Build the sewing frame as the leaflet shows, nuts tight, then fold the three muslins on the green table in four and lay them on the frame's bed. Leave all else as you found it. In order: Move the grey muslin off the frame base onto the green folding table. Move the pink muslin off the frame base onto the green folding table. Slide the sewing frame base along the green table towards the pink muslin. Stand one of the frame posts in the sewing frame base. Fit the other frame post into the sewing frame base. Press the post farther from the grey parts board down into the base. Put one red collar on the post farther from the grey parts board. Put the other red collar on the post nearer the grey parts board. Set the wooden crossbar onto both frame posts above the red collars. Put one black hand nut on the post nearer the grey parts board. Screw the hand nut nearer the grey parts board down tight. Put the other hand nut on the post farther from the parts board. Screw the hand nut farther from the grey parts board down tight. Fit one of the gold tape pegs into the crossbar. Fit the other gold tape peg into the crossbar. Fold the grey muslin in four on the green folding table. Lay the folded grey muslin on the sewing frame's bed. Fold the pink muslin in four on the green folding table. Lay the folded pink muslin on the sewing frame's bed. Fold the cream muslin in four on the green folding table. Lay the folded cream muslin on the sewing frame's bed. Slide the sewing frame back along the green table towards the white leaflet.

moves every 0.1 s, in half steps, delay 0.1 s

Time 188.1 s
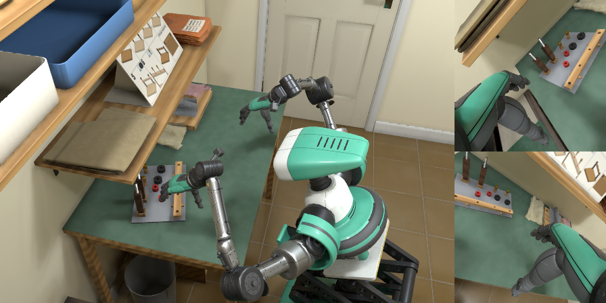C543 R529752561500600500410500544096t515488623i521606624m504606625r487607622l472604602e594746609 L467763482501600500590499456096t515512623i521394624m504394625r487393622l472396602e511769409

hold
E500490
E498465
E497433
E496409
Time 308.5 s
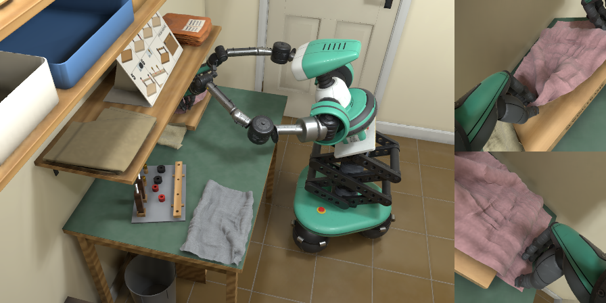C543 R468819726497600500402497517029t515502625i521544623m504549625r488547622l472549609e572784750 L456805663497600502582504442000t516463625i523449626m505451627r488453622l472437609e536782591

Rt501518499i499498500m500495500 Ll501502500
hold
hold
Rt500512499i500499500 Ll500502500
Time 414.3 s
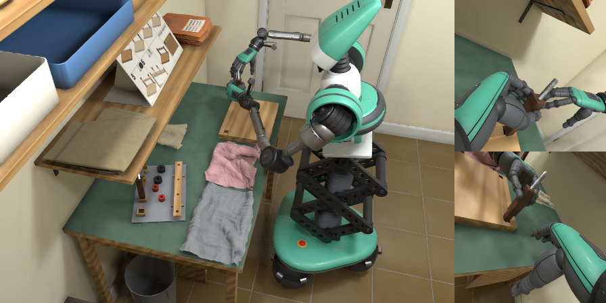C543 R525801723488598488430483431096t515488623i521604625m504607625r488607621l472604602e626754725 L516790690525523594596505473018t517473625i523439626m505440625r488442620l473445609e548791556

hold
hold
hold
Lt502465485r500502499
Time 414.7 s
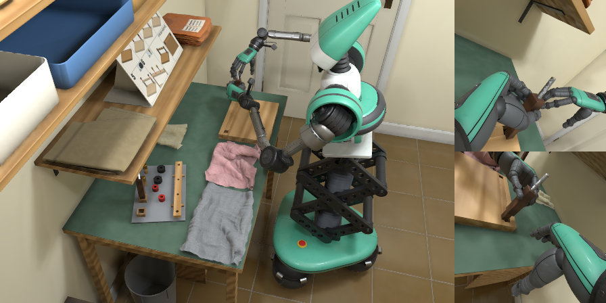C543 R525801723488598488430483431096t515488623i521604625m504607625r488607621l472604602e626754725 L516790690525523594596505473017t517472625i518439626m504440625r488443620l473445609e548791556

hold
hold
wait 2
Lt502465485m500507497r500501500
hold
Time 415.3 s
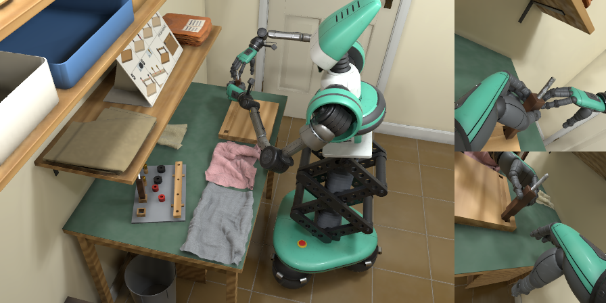C543 R525801723488598488430483431096t515488623i521604625m504607625r488607621l472604602e626754725 L516790690525523594596505473017t517472625i518438626m504440625r488443620l473445609e548791556

hold
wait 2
Lt501465485
hold
hold
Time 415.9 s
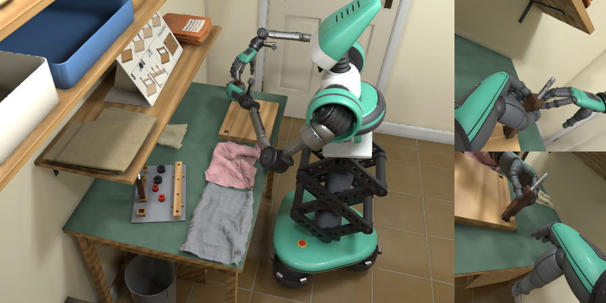C543 R525801723488598488430483431096t515488623i521604625m504607625r488607621l472604602e626754725 L516790690525523594596505473017t516472624i518438626m504440625r488443621l473445609e548791556

hold
hold
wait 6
Lt501466486i502526489r500501500
hold
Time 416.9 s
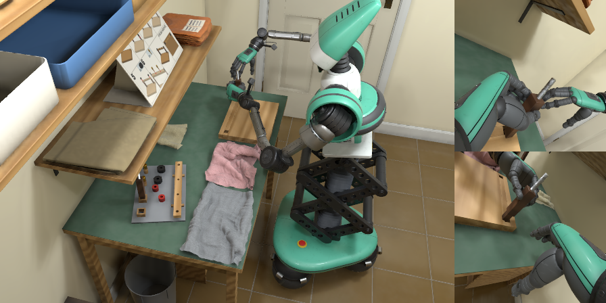C543 R525801723488598488430483431096t515488623i521604625m504607625r488607621l472604602e626754725 L516790690525523594596505473017t515472624i518439626m504440625r488442621l473445609e548791556

hold
Li499524489r500504499
hold
hold
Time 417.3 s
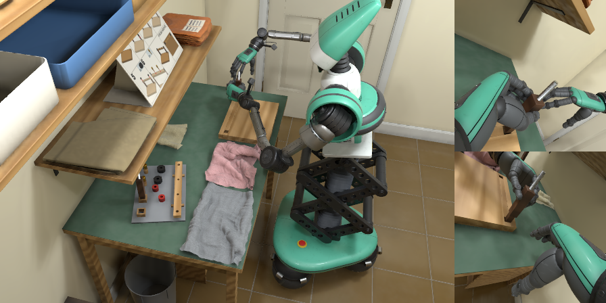C543 R525801723488598488430483431096t515488623i521604625m504607625r488607621l472604602e626754725 L516790690525523594596505473018t513472624i519439626m504439626r487440622l473445609e548791556

Li502525489
hold
hold
Li499523490r501505498
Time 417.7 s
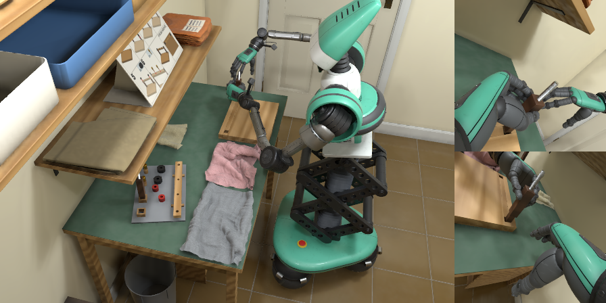C543 R525801723488598488430483431096t515488623i521604625m504607625r488607621l472604602e626754725 L516790690525523594596505473018t513472624i522440626m504439626r487439622l473445609e548791556

hold
Lt505465485i496520491
Lt506463485i491515494
Lt508463485
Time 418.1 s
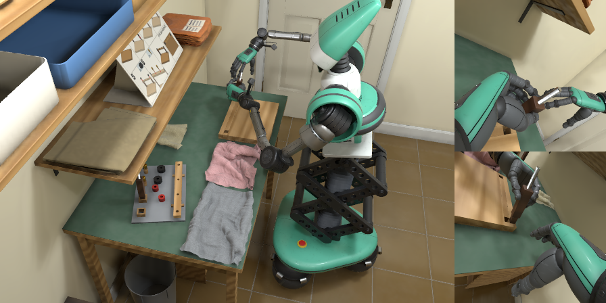C543 R525801723488598488430483431096t515488623i521604625m504607625r488607621l472604602e626754725 L516790690525523594596505473017t511474624i527443625m504439626r488438622l473445609e548791556

Li494519492
Lt508465485i497523490
hold
hold
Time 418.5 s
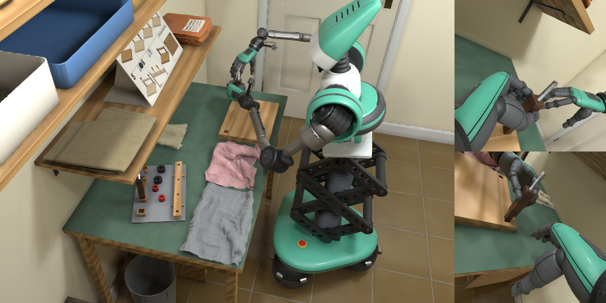C543 R525801723488598488430483431096t515488623i521604625m504607625r488607621l472604602e626754725 L516790690525523594596505473018t513472624i520439626m504439626r488441622l473445609e548791556

hold
hold
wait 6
Lt506471490i500521492m500506498r500502499
Lt506476493i500518493m500504499
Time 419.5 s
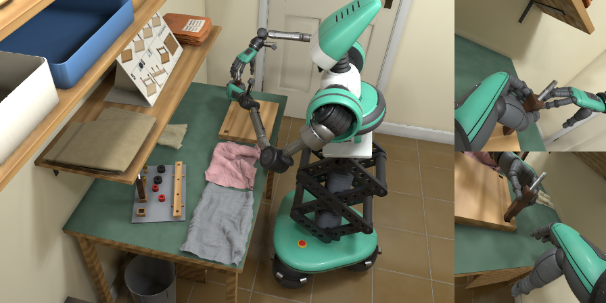C543 R525801723488598488430483431096t515488623i521604625m504607625r488607621l472604602e626754725 L516790690525523594596505473018t514472624i520439626m504440626r488441622l473445609e548791556

Lt505480494i499516494m500503499r500501500
Lt504482495i498514495m500502499r500501500
Lt504483495i498513495
Lt503485496m500501499
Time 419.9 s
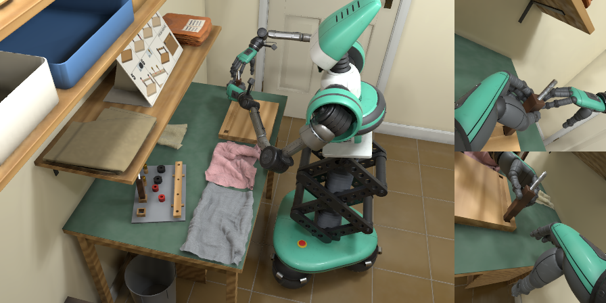C543 R525801723488598488430483431096t515488623i521604625m504607625r488607621l472604602e626754725 L516790690525523594596505473019t515473625i522439626m504439626r488441622l473445609e548791556

Lt503486497i499512496
Lt503487497
Li500511496
Lt503487497m500501500
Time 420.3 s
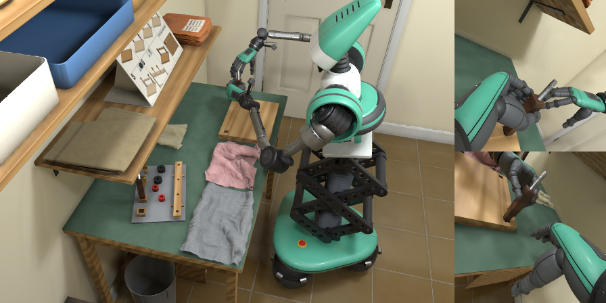C543 R525801723488598488430483431096t515488623i521604625m504607625r488607621l472604602e626754725 L516790690525523594596505473019t516474625i522439626m504439625r488441622l473445609e548791556

hold
hold
Lr499500500
hold
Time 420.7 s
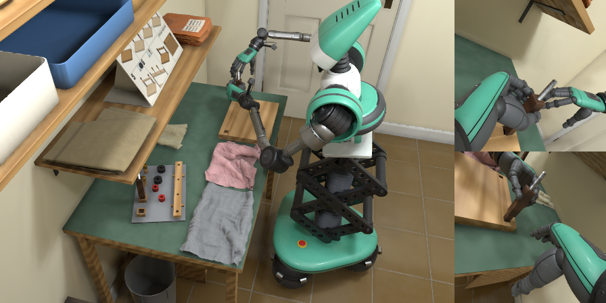C543 R525801723488598488430483431096t515488623i521604625m504607625r488607621l472604602e626754725 L516790690525523594596505473019t516474625i522439626m504439626r488441622l473445609e548791556

Lt503488497
hold
Lr501502499
hold
hold
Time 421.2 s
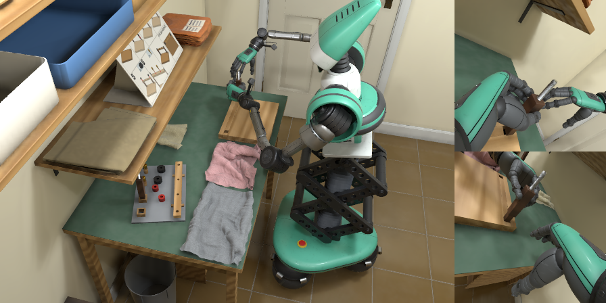C543 R525801723488598488430483431096t515488623i521604625m504607625r488607621l472604602e626754725 L516790690525523594596505473020t516474625i522439626m504439626r487441621l473445609e548791556

hold
hold
Lt502488497r500500501
hold
hold
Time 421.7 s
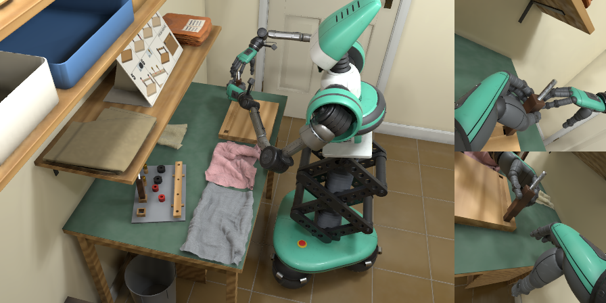C543 R525801723488598488430483431096t515488623i521604625m504607625r488607621l472604602e626754725 L516790690525523594596505473020t516474625i522439626m504439626r487441622l473445609e548791556

Lr500502499
hold
hold
hold
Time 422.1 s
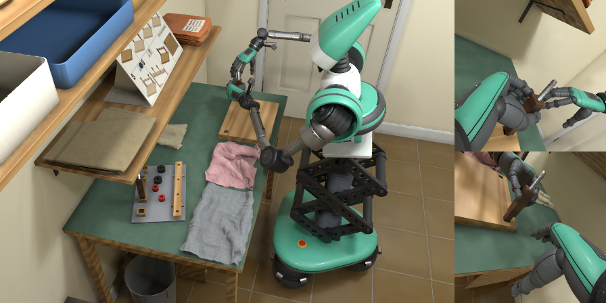C543 R525801723488598488430483431096t515488623i521604625m504607625r488607621l472604602e626754725 L516790690525523594596505473020t516474625i522439626m504439626r487442622l473445609e548791556

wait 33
L502498500498500502500
L502498500499500504500
L502498500499500504500
L500498500499498504500
L500498502499498506500
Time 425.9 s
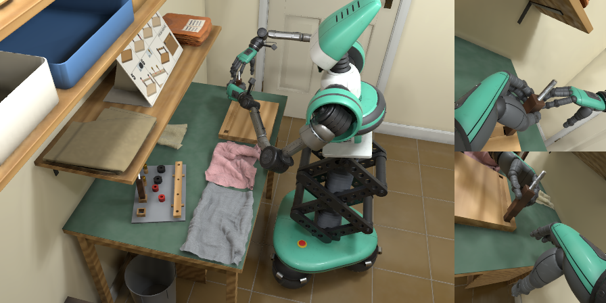C543 R525801723488598488430483431096t515488623i521604625m504607625r488607621l472604602e626754725 L516790690525525594596506473020t516474625i522439626m504439626r487442622l473445609e548791556

L500498502499500506500
L502498500499500504500
L502498500499500504500
hold
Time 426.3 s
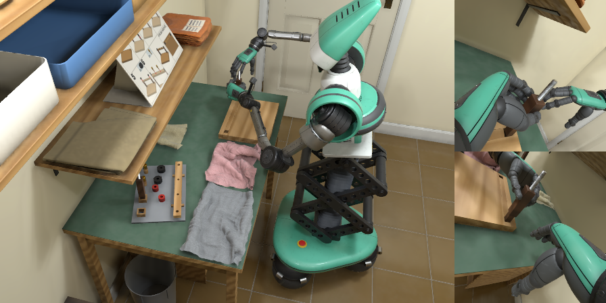C543 R525801723488598488430483431096t515488623i521604625m504607625r488607621l472604602e626754725 L516790690523527594596510474020t516474625i522439626m504439626r487442622l473445609e549791557

Li498510497m501502499r500501500
hold
hold
hold
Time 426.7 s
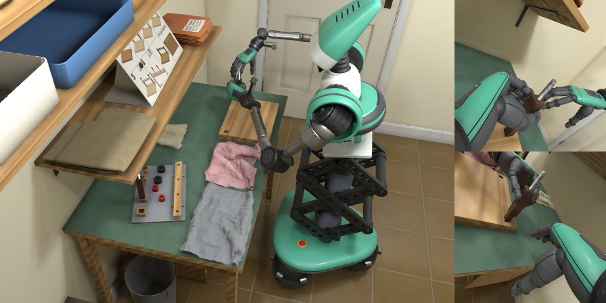C543 R525801723488598488430483431096t515488623i521604625m504607625r488607621l472604602e626754725 L516790690523527594596511474020t516474625i521439626m504440625r487442622l473445609e549791557

hold
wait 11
Lt501488497m500501500
hold
hold
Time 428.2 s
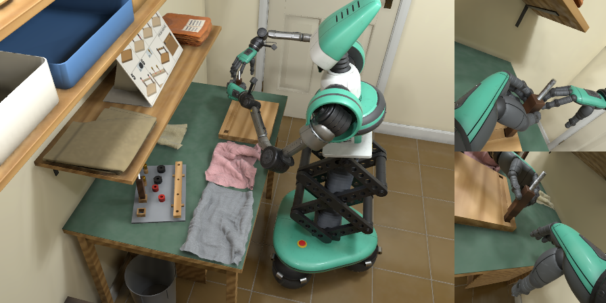C543 R525801723488598488430483431096t515488623i521604625m504607625r488607621l472604602e626754725 L516790690523527594596511474020t515474625i521439626m504440626r487442622l473445609e549791557

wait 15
Lt502488498l500498500
Li500506498
hold
Ll500498500
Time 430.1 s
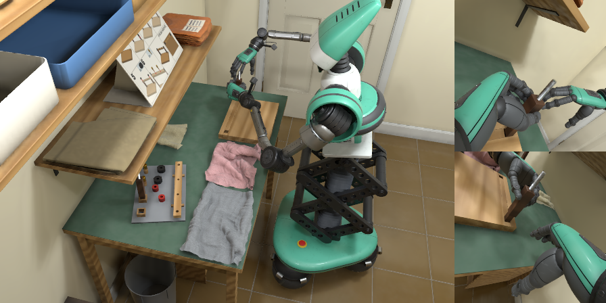C543 R525801723488598488430483431096t515488623i521604625m504607625r488607621l472604602e626754725 L516790690523527594596511474020t515474625i521439626m504440626r487442622l473443609e549791557

Lt502488497i500508498
Ll500498500
Li500505499l500498500
hold
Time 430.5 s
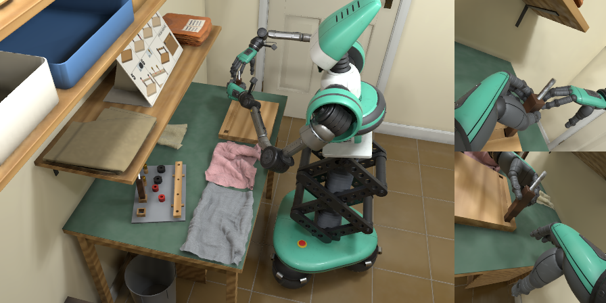C543 R525801723488598488430483431096t515488623i521604625m504607625r488607621l472604602e626754725 L516790690523527594596511474020t516473625i522438626m504439626r487442622l473441609e549791557

hold
hold
hold
hold
hold
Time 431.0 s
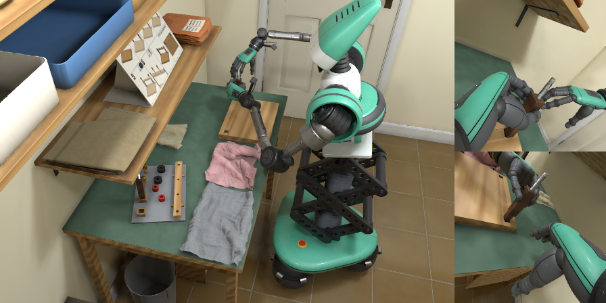C543 R525801723488598488430483431096t515488623i521604625m504607625r488607621l472604602e626754725 L516790690523527594596511474020t516473625i522437627m504439626r487442622l473440609e549791557

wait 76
L500498498500498502500
hold
L502500498503498504500
L502500498503496506500
L504500497503496506500
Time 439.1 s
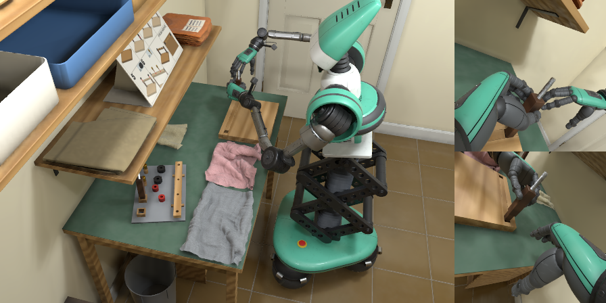C543 R525801723488598488430483431096t515488623i521604625m504607625r488607621l472604602e626754725 L516790690521527594596513475020t516473625i522437627m504439626r487442622l473440609e550792557

L502498500503496506500
L502498500503498504500
L502498500503498504500
L502498498502498502500
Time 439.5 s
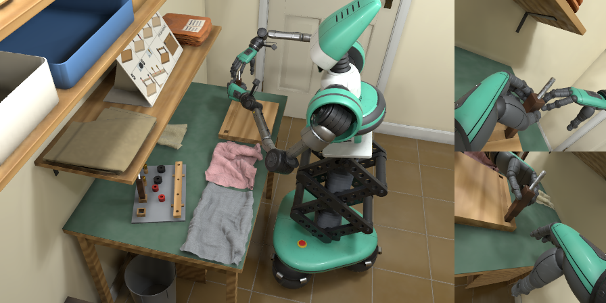C543 R525801723488598488430483431096t515488623i521604625m504607625r488607621l472604602e626754725 L516790690518526595596516477020t516473625i522437627m504439626r487442622l473440609e554795557

hold
hold
hold
L500500500
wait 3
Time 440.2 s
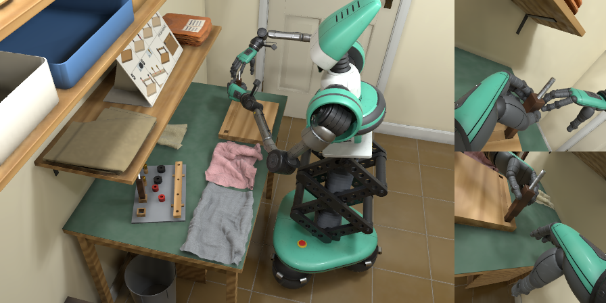C543 R525801723488598488430483431096t515488623i521604625m504607625r488607621l472604602e626754725 L516790690517525595596517479020t516473625i522437627m504439626r487442622l473440609e556796558

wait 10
L500500500
L500502500
L500504500
L500506500
L500506500
L500506500
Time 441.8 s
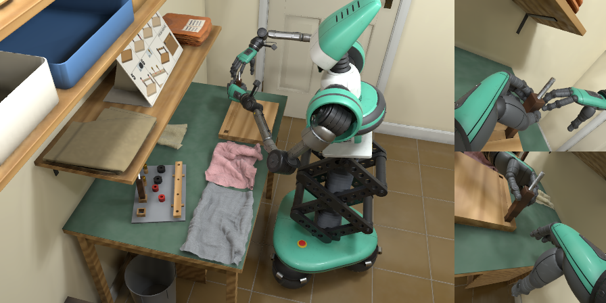C543 R525801723488598488430483431096t515488623i521604625m504607625r488607621l472604602e626754725 L516791690517525595596517479020t516473625i522437627m504439626r487442622l473440609e556796558

L500508500
L500510500
L500510500
L500510500
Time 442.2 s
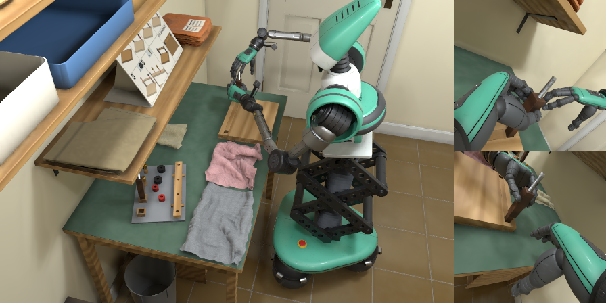C543 R526801723487598488430483431096t515488623i521604625m504607625r488607621l472604602e626754725 L516792690517525595596517478019t518472625i522437627m504439626r487442622l473440609e557796558

hold
hold
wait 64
L500502498l500493500
hold
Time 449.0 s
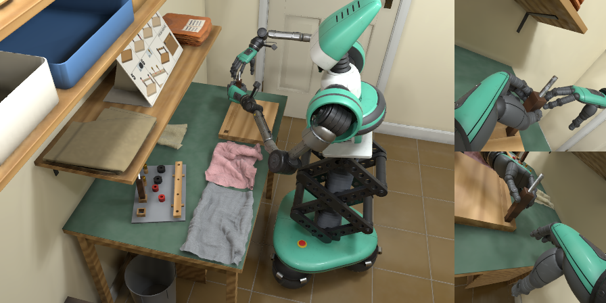C543 R526801723487598488430483431096t515488623i521604625m504607625r488607621l472604602e626754725 L516793690517525595596517478019t519472624i522437627m504439626r487442622l473440609e557797558

L498500498
hold
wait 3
Lt497490500
Lt498482498
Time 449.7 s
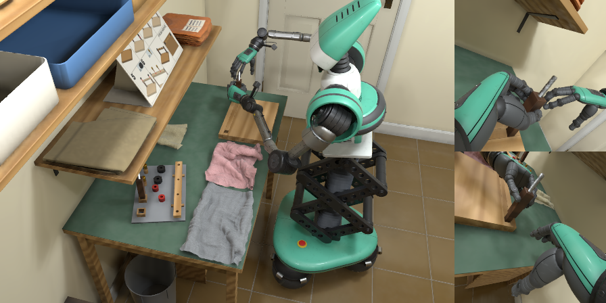C543 R525801723487598488430483431096t515488623i521604625m504607625r488607621l472604602e626754725 L516793690517525595596517478019t519472624i522437627m504439626r487442622l473433609e557796558

hold
hold
Li499509498m500504499
hold
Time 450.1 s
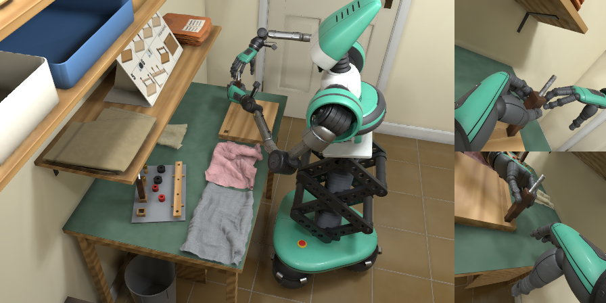C543 R525801723487598488430483431096t515488623i521604625m504607625r488607621l472604602e626754725 L516793690517525595596517478018t520470626i522434627m504437627r487441622l473433609e557796558

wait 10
L500502500
L500504500
L500508500
L500510500
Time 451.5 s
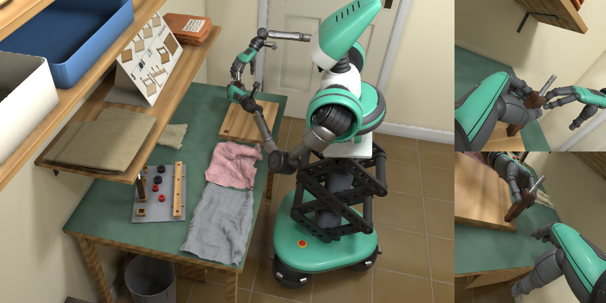C543 R525801723487598488430483431096t515488623i521604625m504607625r488607621l472604602e626754725 L516793690517525595596517478018t520469626i521434627m504437627r487441622l473433609e557796558

L500512500
L500512500
L500514498
hold
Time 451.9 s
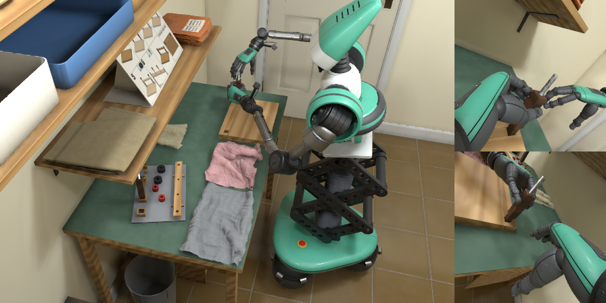C543 R526801723487598488430483431096t515488623i521604625m504607625r488607621l472604602e626754725 L516794690517524595596518478018t521469626i521434627m504437627r487441622l473433609e558797558

L498512498
L498510500
hold
hold
hold
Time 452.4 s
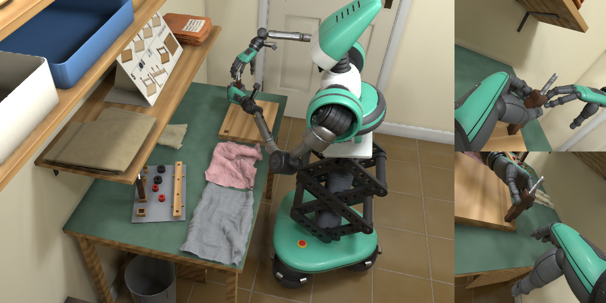C543 R526801723487598488430483431096t515488623i521604625m504607625r488607621l472604602e626754725 L516794690517524595596518478018t522469626i521434627m504437627r487441622l473433609e558797558

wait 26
L500510498
L500512498
L500514498
L500514498
L500514498
L499514496
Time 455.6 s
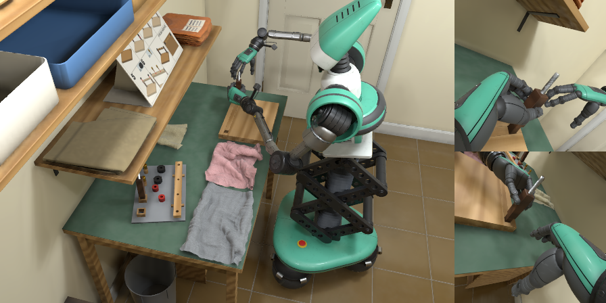C543 R526801723487598488430483431096t515488623i521604625m504607625r488607621l472604602e626754725 L517795689517524596596518478018t522469626i521434627m504437627r487440622l473433609e558797558

L499514496
L500514498
hold
hold
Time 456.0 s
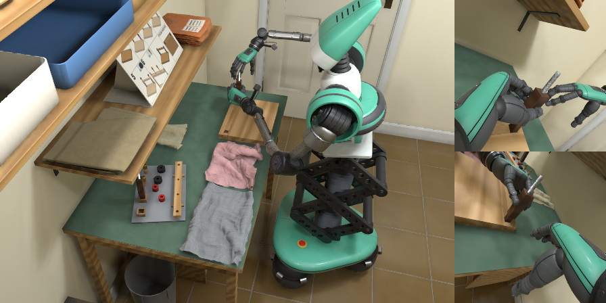C543 R526801723487598488430483431096t515488623i521604625m504607625r488607621l472604602e626754725 L517796689517524596596518479018t522469626i521434627m504437627r487440622l473433609e559798558

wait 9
L498510498
L498512498
L498514498
L500514498
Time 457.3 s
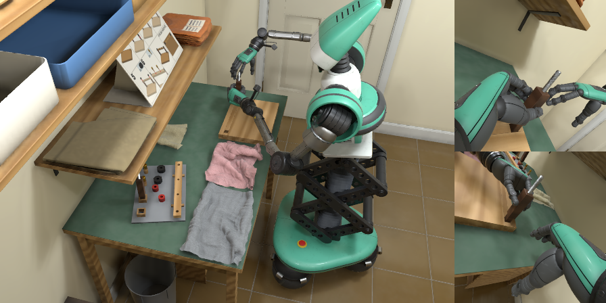C543 R526801723487598488430483431096t515488623i521604625m504607625r488607621l472604602e626754725 L517796689517524595596518478018t522469626i521434627m504437627r487440622l473433609e559798558

L500512498
L500514498
hold
L500512500
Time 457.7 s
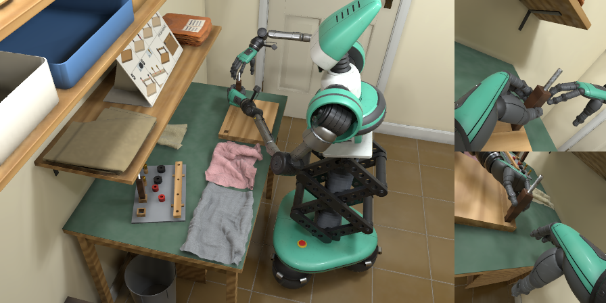C543 R526801723487598488430483431096t515488623i521604625m504607625r488607621l472604602e626754725 L517798689517524595596518479018t522468626i521434627m504437627r487440622l473433609e560798558

hold
L500510500
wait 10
L500508500t497490498i500506499m500503499r500502499
L500504500t499498500i500502500m500501500r500501500
L500502500t500501500i500499500m500499500r500499500l500499500
L500498500t500501500i500499500m500499500r500498500l500498500
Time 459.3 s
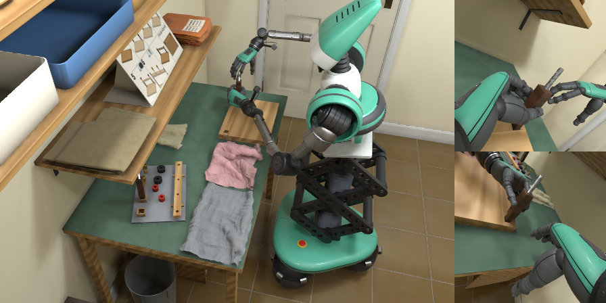C543 R526801723487598488430483431096t515488623i521604625m504607625r488607621l472604602e626754725 L517798689517525595596518479019t522470627i522433628m504436628r487440623l473433609e560798558

Lt499502499i500498499m500498499r500497500l500497500
Lt499502499i500497499m500497499r500497500l500497500
Lt498506499i499496499m500494499r500494500l500493500
Lt496509499i499494499m500491499r500491499l500489500
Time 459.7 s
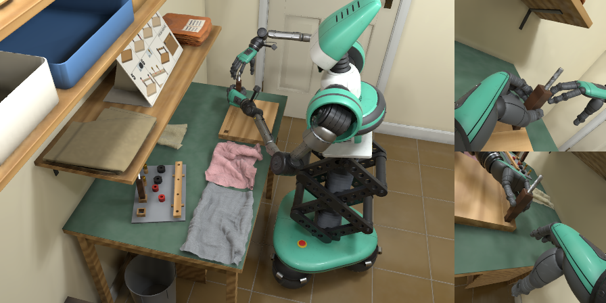C543 R525801723487598488430483431096t515488623i521604625m504607625r488607621l472604602e626754725 L517798689517525595596517479024t522472626i522431627m504434627r487437623l473430609e560798558

Lt495512499i500491499m500488499r501490499l500486500
Lt495509499i500493499r501489499l500488500
Lm500496499l500495500
Li500499500l500501500
